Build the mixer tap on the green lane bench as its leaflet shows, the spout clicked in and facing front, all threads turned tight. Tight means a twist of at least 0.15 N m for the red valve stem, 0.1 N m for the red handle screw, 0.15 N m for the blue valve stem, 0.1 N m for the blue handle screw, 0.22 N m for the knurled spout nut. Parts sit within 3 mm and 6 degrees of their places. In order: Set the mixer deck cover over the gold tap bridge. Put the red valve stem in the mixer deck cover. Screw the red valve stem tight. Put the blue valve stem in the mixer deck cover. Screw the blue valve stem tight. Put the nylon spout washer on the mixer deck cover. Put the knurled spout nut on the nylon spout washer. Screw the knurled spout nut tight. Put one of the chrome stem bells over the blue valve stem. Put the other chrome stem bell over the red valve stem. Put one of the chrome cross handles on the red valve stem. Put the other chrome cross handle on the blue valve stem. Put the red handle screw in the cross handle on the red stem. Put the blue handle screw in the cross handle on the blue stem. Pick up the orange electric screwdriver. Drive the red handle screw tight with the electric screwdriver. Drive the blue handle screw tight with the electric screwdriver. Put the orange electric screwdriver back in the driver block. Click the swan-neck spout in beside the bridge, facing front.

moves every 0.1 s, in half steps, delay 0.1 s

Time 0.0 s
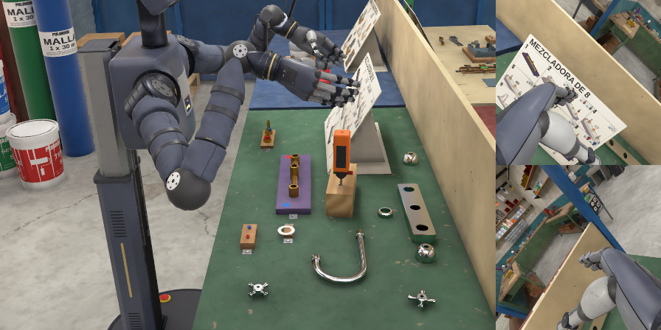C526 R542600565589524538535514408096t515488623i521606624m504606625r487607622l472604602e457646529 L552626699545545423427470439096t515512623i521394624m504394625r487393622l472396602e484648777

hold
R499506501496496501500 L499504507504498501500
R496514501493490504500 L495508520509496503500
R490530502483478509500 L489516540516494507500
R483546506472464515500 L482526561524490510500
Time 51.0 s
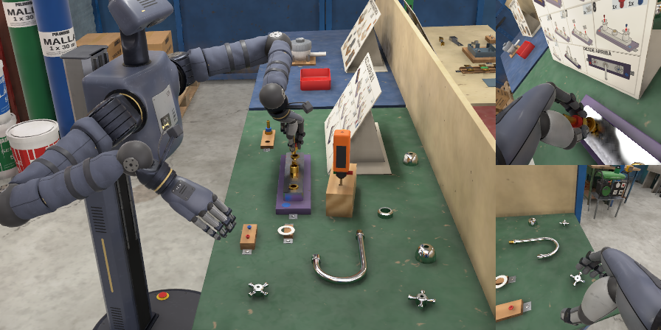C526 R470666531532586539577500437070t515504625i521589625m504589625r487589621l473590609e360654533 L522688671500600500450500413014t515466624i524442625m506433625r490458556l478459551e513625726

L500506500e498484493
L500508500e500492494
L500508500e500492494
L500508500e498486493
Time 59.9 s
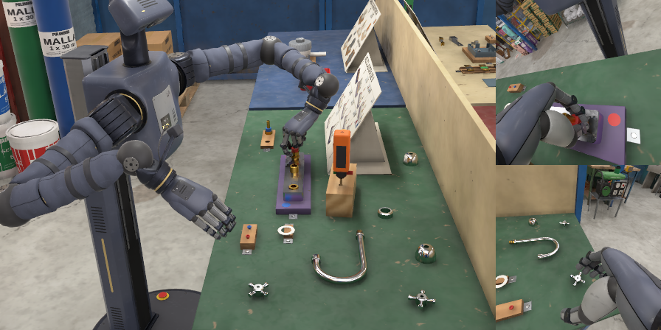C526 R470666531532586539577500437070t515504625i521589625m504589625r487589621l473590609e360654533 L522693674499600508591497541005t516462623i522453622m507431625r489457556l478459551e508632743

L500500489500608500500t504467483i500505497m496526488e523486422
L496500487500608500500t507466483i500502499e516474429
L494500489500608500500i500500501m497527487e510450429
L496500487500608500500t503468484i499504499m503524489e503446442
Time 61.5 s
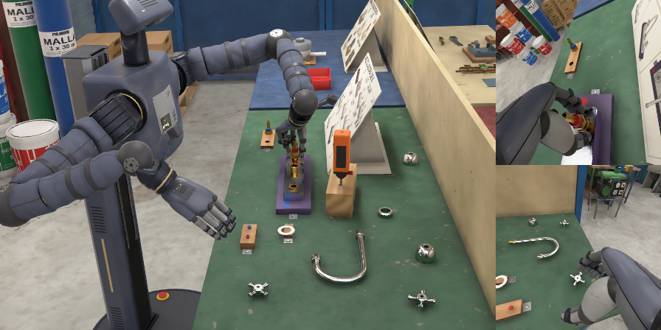C526 R470666531532586539577500437070t515504625i521589625m504589625r487589621l473590609e360654533 L523693672508600502551498414041t515479624i524425625m504421625r490459561l478460555e513621719

L501500504500390500500i499509500l501500504
L499500504500390500500i500513500r500500502l500500502e492510551
L496500504499390501500
L497498503499390499500e481506574
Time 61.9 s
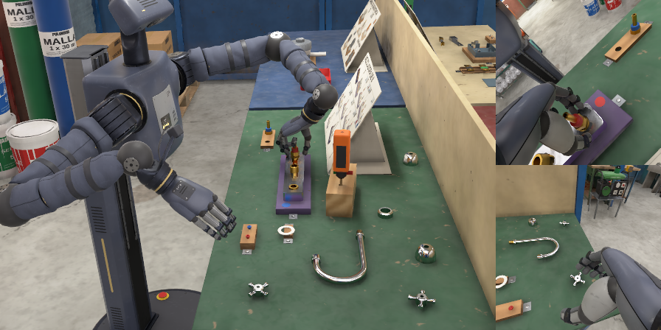C526 R470666531532586539577500437070t515504625i521589625m504589625r487589621l473590609e360653533 L523693672505600508597498474039t515479624i524424625m506426625r490459565l479461559e513624726

L497500503499390499500
L496500501499390499500e464496588
L496500501497390500500
L497498500499390499500e450490588
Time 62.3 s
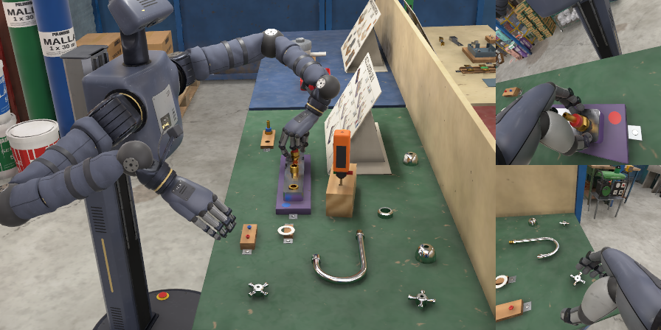C526 R470666531532586539577500437070t515504625i521589625m504589625r487589621l473590609e360654533 L522693673498600509585497553038t515479624i524427625m507426625r490459566l478461560e508625743

L496498499499390499500
L496498499499396499500e449478567
L497498497499408499500
L497498497499416499500
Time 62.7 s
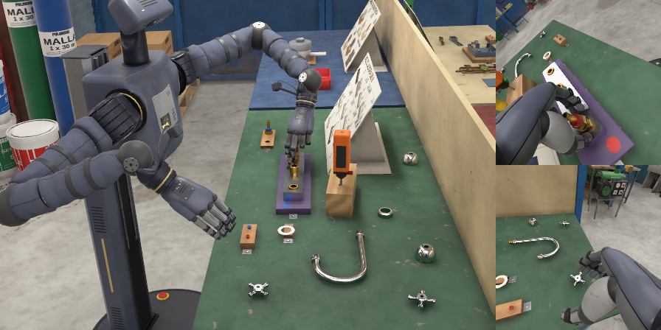C526 R470666531532586539577500437070t515504625i521589625m504589625r487589621l473590609e360653533 L521693673492600505521497598038t515479624i524427625m507426625r490459566l478461560e497622760

L497500497499426499500e473460516
L497500497499436499500e482462507
L497498497500442500500e490486504
L497500497499442501500e494510509
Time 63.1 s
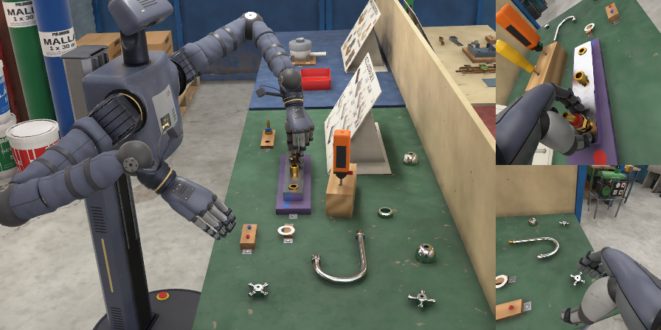C526 R470666531532586539577500437070t515504625i521589625m504589625r487589621l473590609e360654533 L521693672492600500466497594038t515479624i524427625m507426625r490459566l478461560e492615764

L500500497500436500500e500534511
L503500497500432500500e509550506
L503500497500426500500e518552496
L503500497500412500500e534548474
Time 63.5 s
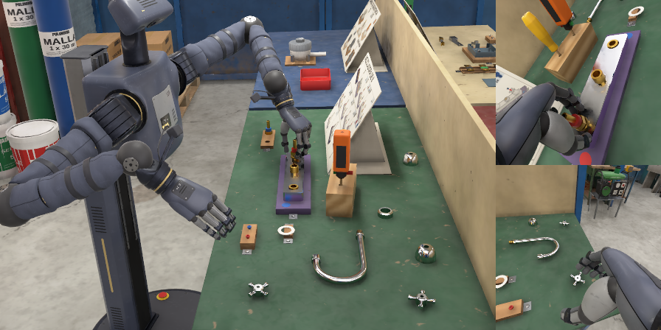C526 R470666531532586539577500437070t515504625i521589625m504589625r487589621l473590609e360654533 L520693671492600496428497569038t515479624i524427625m507426625r490459566l478461560e492621766

L504500496500398500500
L504500496501392499500
L504500496501390499500e566492394
L503500497501388499500e561486386
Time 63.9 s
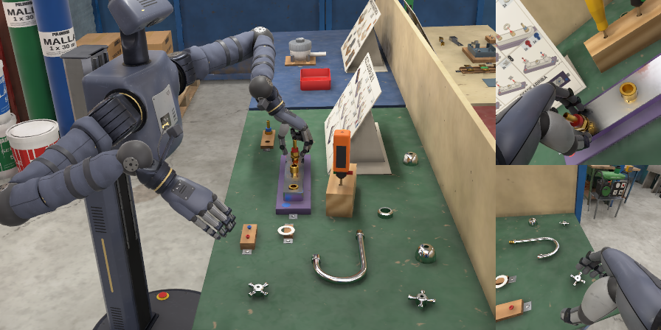C526 R470666531532586539577500437070t515504625i521589625m504589625r487589621l473590609e360653533 L521693671497600491400497505038t515479624i524427625m507426625r490459566l478461560e501627756

L504500499503388500500
L503500500503390503500e537488396
L501502501503396503500e521452404
L501498501503430500500e509452436
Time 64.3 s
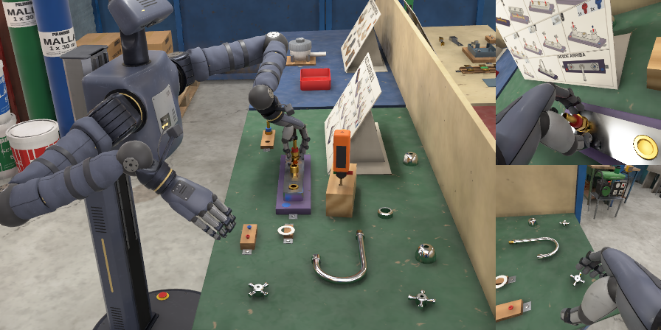C526 R470666531532586539577500437070t515504625i521589625m504589625r487589621l473590609e360653533 L522693670504600491428497430038t515479624i524427625m507426625r490459566l478461560e511626734

hold
L499500501501494501500
hold
hold
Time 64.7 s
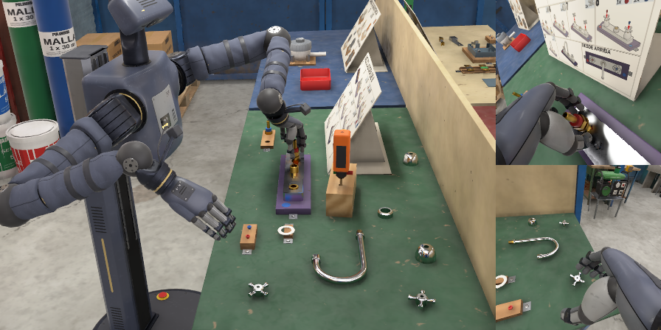C526 R470666531532586539577500437070t515504625i521589625m504589625r487589621l473590609e360653533 L523693670507600494453498412038t515479624i524427625m507426625r490459566l478461560e512620725

L500500500501514501500t500497500i500503500m500503500
L499498501503526503500t500496500i500504500m500505500
L497498503504530504500i500501500m500502500
L499498504504530504500t501485497i499507499m500507498r500500498l501499498
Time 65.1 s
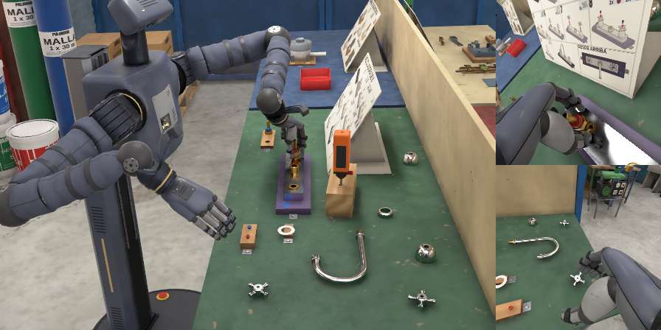C526 R470666531532586539577500437070t515504625i521589625m504589625r487589621l473590609e360653533 L523693670505600495445498416033t515477624i524429625m507429625r490459566l478461560e512620727

L500498503506532503500t501495499i500502500m500503499r500500499l501500500
L500498500506532503500t501487497i499507499m499507498r500500498l501499498
L499498501504530504500t500505501i500498501m500498501r500500501l500500501e493488513
L499500501504528504500t499505501i500502501
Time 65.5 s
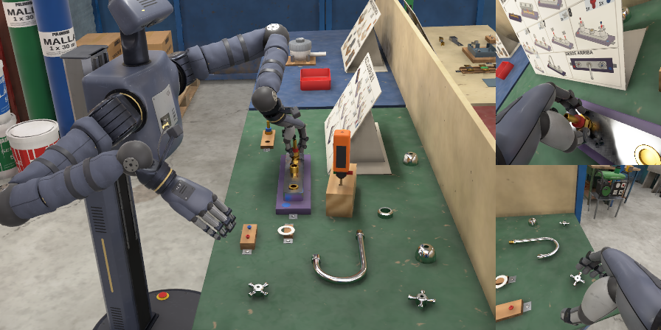C526 R470666531532586539577500437070t515504625i521589625m504589625r487589621l473590609e360653533 L522692671502600498427500431022t516471624i523434625m506433624r490459565l479461559e511618729

L499500501501518501500t499497499i500501500m500502500
L499500501500508500500t502478493i499510497m500510496r500500498l500500498
Lt504464485i498517494m499517493r500500497l501500497
Lt504467486i498517494m499515494
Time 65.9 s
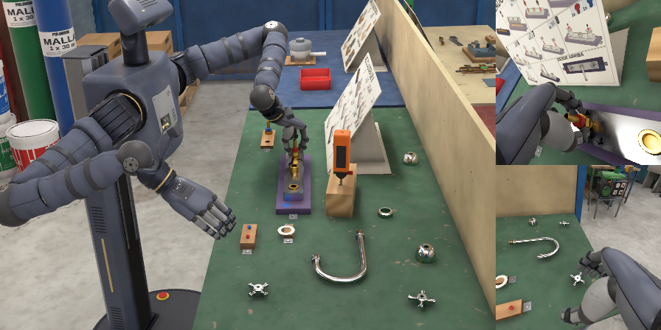C526 R470666531532586539577500437070t515504625i521589625m504589625r487589621l473590609e360654533 L522692671500600500418500442020t515469623i523435625m506434624r490459565l478461559e510617731

L500498500500500500500t502475491i499513496m499512496r500500497l501499497
L501498501500506500500t502476491m500511496r500500497
L500498503500524500500t502473488i498513495m500514494l500500498
L500500503500548500500t502474489i497511496m500512495r500499497l500500498
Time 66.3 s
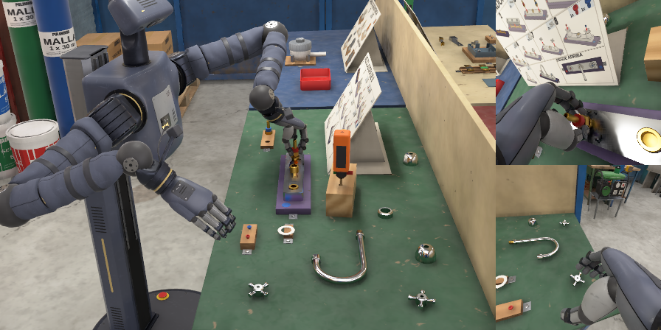C526 R470666531532586539577500437070t515504625i521589625m504589625r487589621l473590609e360654533 L522692671500600500417500444016t516468623i524438625m505435624r490459561l479460555e510617732

L500500503500574500500t502471487i497512495m500514494l500500498e474492567
L500500503500594500500t502468485i497514495m500516493r500499497l500499498
L500500503500604500500t501466483i498516494r500499497l500499498e449502604
L500500503500606500500
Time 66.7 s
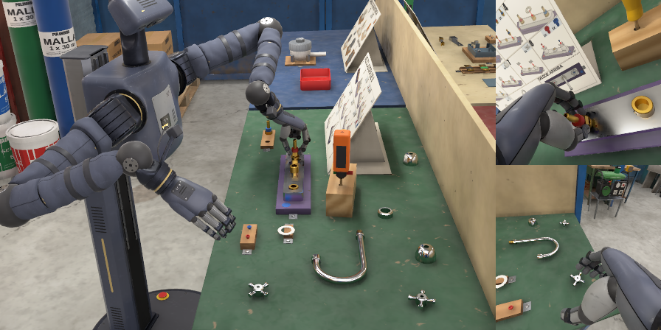C526 R470666531532586539577500437070t515504625i521589625m504589625r487589621l473590609e360654533 L522693671499600501400499491015t518467623i523437624m505436624r490459558l479460553e505616744

L500500503497602500500l500499499e439510591
L501500501497598500500e447496566
L501500501497586500500
L501500501499570499500
